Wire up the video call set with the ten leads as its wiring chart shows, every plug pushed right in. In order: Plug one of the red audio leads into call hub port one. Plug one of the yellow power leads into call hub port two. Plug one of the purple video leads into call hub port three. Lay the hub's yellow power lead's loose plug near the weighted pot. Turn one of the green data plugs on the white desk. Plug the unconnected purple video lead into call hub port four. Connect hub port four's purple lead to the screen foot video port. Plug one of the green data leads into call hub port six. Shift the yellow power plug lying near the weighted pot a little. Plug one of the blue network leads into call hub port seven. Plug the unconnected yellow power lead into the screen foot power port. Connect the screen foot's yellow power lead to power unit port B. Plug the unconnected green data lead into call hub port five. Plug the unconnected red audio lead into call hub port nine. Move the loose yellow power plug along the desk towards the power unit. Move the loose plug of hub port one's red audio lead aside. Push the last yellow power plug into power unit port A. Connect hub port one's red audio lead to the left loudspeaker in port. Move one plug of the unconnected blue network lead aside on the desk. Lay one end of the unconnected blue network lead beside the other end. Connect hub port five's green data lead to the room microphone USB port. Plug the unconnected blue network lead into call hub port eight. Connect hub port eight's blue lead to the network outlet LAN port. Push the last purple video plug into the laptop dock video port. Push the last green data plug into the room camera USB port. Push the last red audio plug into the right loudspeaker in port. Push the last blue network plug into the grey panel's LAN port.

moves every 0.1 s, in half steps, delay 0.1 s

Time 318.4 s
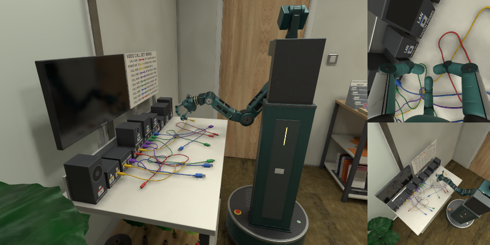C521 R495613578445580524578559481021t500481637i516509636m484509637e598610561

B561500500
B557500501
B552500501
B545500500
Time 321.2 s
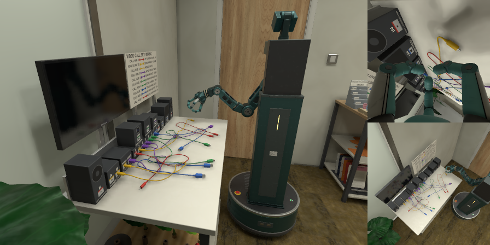C521 R512612612434566465562522425021t500481637i516509636m484509637e616614612

R513502480448512496500
R513502480449512494500
R513500480449512494500
R513496480448512492500
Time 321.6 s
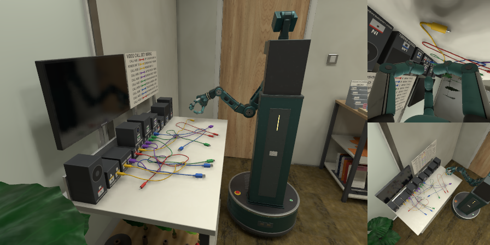C521 R514612607431550448554489417021t500481637i516509636m484509637e619616613

R514492478446514491500
R514488478449514490500
R514488478450512488500
R513488480451512486500
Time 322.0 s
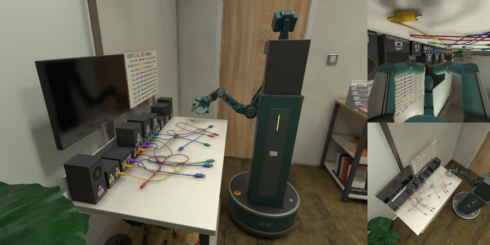C521 R517610602427532439544453423021t500481637i516509636m484509637e622618613

R513488480451514486500
R514490478452514484500
R515496476451512482500
R515500476451512482500
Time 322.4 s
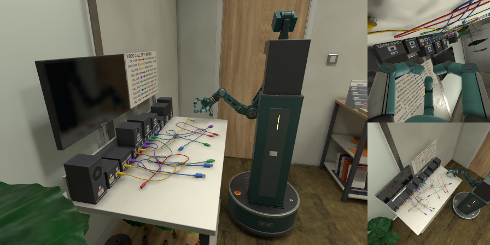C521 R520607597423517438530424443021t500481637i516509636m484509637e625619613

R513504475452512480500
R514504473453514478500
R515502474454514476500
R515498474456512475500
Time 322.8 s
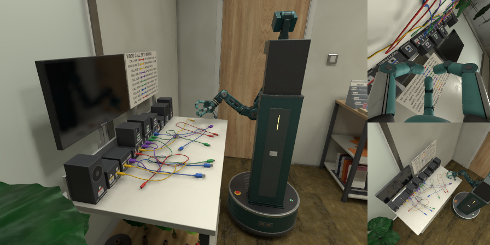C521 R523607591419506442512404473021t500481637i516509636m484509637e628620612

R515498474456512475500
R515502476457512474500
R515504476456512471500
R514506473457510469500
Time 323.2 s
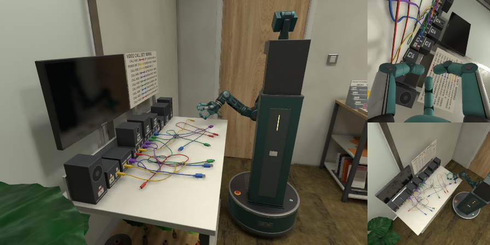C521 R526607586414504449492401506021t500481637i516509636m484509637e631621610

R515510471460510468500
R516514472461510467500
R516518472462510465500
R515520474465510464500
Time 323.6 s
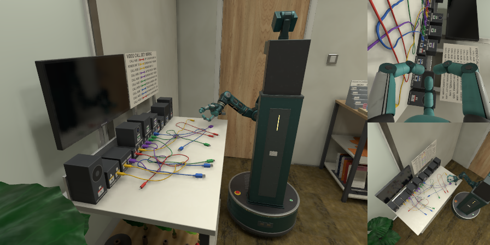C521 R529610580411510455471412538021t500481637i516509636m484509637e632622609

R514522473467510463500
R514524473468508461500
R515522471467508459500
R515516471471506456500
